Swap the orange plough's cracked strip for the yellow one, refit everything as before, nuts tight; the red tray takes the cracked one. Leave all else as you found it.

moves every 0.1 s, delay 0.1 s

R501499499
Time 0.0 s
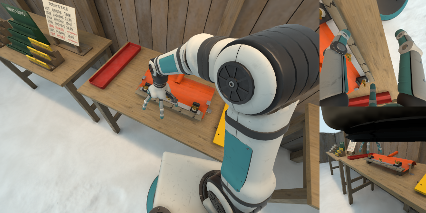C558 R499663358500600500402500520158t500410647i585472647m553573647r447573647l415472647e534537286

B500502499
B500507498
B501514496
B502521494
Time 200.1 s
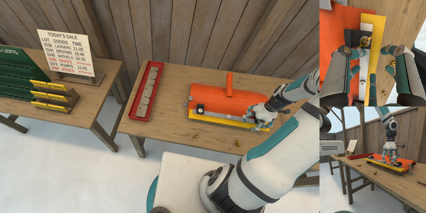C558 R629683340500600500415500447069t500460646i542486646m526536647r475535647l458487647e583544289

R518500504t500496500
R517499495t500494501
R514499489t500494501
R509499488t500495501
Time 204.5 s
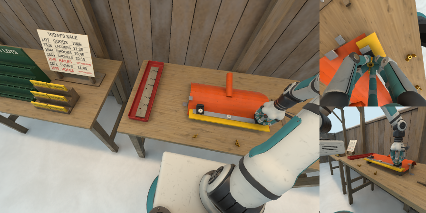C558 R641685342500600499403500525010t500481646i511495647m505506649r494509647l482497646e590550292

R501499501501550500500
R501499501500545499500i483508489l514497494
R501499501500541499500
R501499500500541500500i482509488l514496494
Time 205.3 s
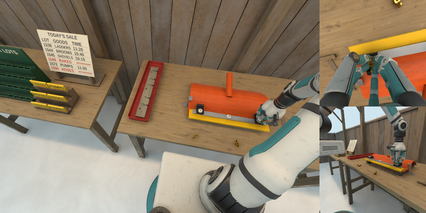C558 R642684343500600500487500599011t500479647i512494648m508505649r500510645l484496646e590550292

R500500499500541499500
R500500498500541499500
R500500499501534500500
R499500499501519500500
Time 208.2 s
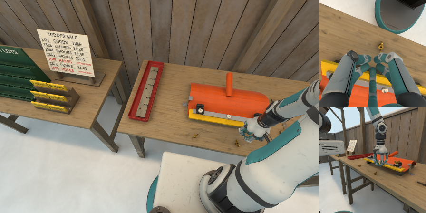C558 R615690320500600500425500567022t500479645i518494644m510514644r489515644l483494644e579540282

R483521484499482500500t500499501r498503502
R491513492500491500500
R497506496
R499501498500499501500
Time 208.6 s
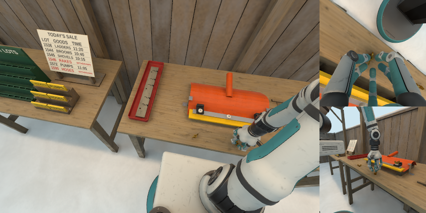C558 R608699314500600500412500547029t500477646i521493646m513518647r487518646l478493646e581542286

hold
hold
hold
R501504500500502500500
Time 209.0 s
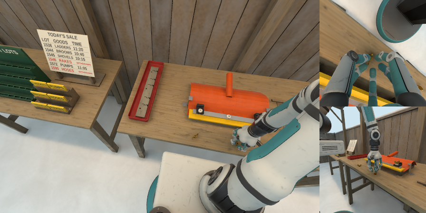C558 R608699314500600500412500547029t500477646i522493646m513518647r487518647l478493647e581542286

R502508501500503500500
R502513501
R501515500500501499500
R500512499
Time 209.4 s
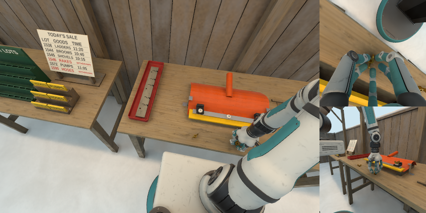C558 R609703315500600500413500550030t500477646i522493646m513518647r487518647l478493647e584545288

R500507499
R500503499
hold
hold
Rt500501500i499500500m499499500r501499500l502501500
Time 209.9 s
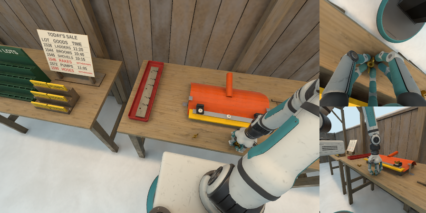C558 R609706315500600500413500550029t500477646i522493646m513518647r487518647l478493647e586547291

Rt500504500i496501500m497496500r503496500l505502500
hold
Rt500504500i496501500m497496500r503496500l505502500
Rt500504500i496501500m497496500r503496500l505502500
Rt500502500i495501500m497496500r503495500l501500500
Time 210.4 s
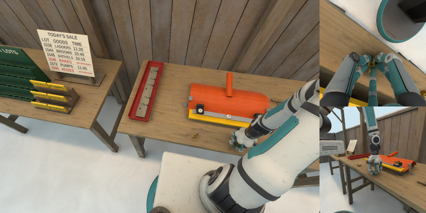C558 R609706315500600500413501550021t500481646i518494647m511514647r490515647l482494647e586547291

Rt500499500i495501500m497496500r503495500
Ri494501499m496495499r503494499
Ri494502499r503494499
Ri494502499m497495499r503494499
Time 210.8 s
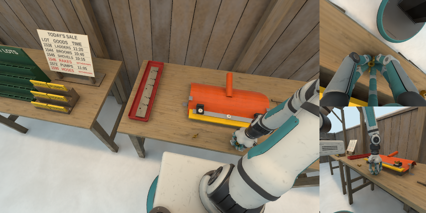C558 R609706315500600500413500550014t500480647i514496647m507509647r493511647l482494647e586547291

Ri499500499m497496499r501498499
Rm497497500
Rt500506497i491503495m495494496r506493495l509503496
Rt500511495i484505491m492489491r510487491l515505492
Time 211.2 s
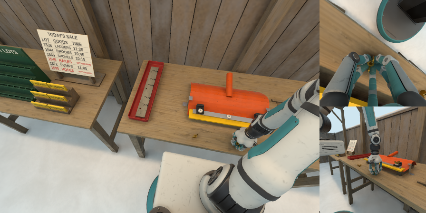C558 R609706315500600500413500550013t500479647i514495647m506508648r492510647l482494647e586547291

Rt500515493i480507488m489485487r513483487l520507488
Rt500514493
Rt500513493l518505489
Rm489487488
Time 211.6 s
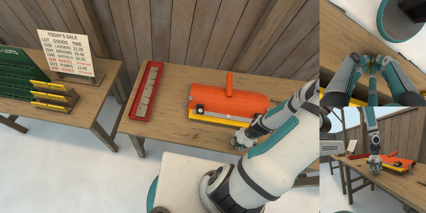C558 R609706315500600500413500550010t500481647i512496646m506507646r493508647l483496647e586547291

Rl519504489
R500499499
R500494499
R500488500
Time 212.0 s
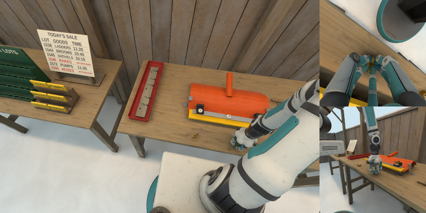C558 R609705315500600500413501550010t500481646i512496646m506507646r493508647l484495647e586546290

R499479502500499500500
R497472506500496501500
R494469518500490501500i483504489l519502489
R492470530500485500500
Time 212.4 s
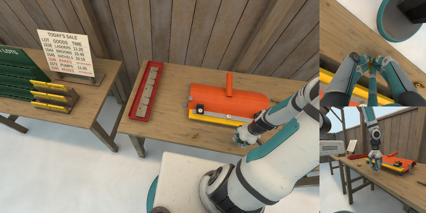C558 R608696318500600500411500546009t500481647i511497646m505506645r494508647l483496647e581542286

R490472541500480500500
R488476546500477500500i482505489l519501490
R487483547500476500500
R487490544501477501500
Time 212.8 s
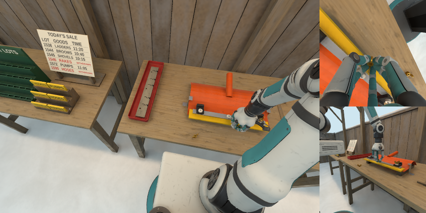C558 R604685336501600499401501516009t500481647i511497646m505507645r494508647l483496647e572539286

R491495534501483501500l519500489
R495498521500489500500
R498499510501494500500
R499499502
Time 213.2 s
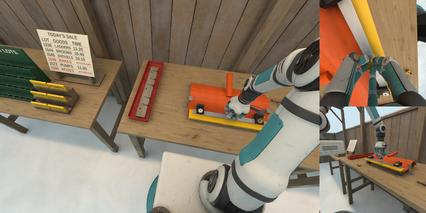C558 R600683349501600499400500492009t500480647i511497646m505506645r494508647l483496647e570541292

R500499499
Rl519499490
hold
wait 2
R500501499l520498490
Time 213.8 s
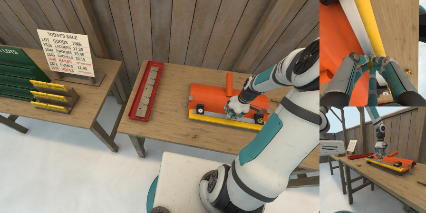C558 R600683350500600500400500492009t500480647i511497646m505506645r494508646l483495647e570541292

R500502499
R499504499
R499505499
R499505499
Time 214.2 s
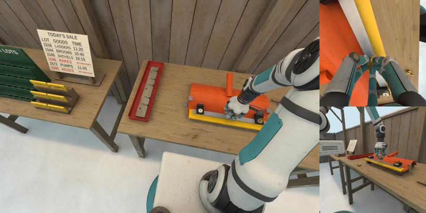C558 R600684350500600500400500492009t500480647i511497646m505506645r494507646l483495647e571542293

R500503499500501500500
R500502499500508500500
R500501500500517500500
R500501501500531500500
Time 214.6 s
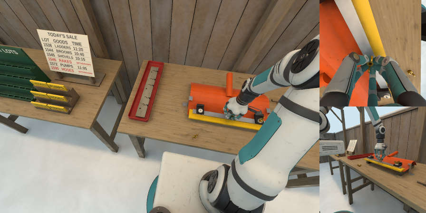C558 R599686350500600500400500500009t500480647i511497646m505506645r494507646l483495647e571543294

R500501501500544500500
R501501502500551501500
R501501502500553501500
R502501501500553500500i482506488l519497490
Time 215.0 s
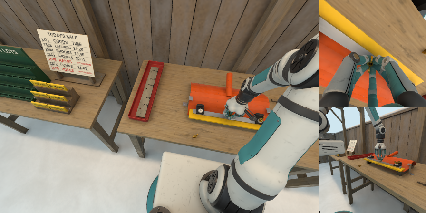C558 R599686351500600500421500562009t500480647i511497646m505506645r494507646l484495647e571543295

R502501501500553500500
R503501501500553500500
R503501500500553500500
R503501500500553500500
